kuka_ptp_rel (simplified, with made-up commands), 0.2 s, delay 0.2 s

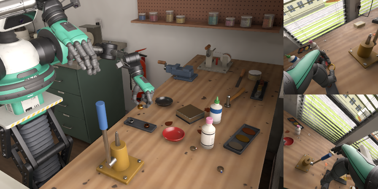R joints 131 27 -93 100 -87 88 -107, 431 -6 432, 0 0 -100, 100 0 0, 96, tips 15 -12 123, 21 106 124, 4 106 125, -13 107 122, -28 104 102. L joints 14 70 -14 120 68 -61 38, 447 258 153, -4 -31 -95, -100 4 2, 11, tips 18 -28 107, 18 -65 108, 6 -44 66, -10 -41 59, -21 -41 53. Torso joints 432. Camera 985 -458 680, -53 71 -46, 82 57 -5

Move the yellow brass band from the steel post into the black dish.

R: PTP_REL {A1 -0.01, A2 -0.08, A3 -0.02, A4 0.10, A5 -0.04, A6 -0.02, A7 0.16}
L: PTP_REL {A1 -15.93, A2 3.21, A3 13.70, A4 -0.88, A5 2.42, A6 3.58, A7 -1.90}
L: GRIP(7.1)
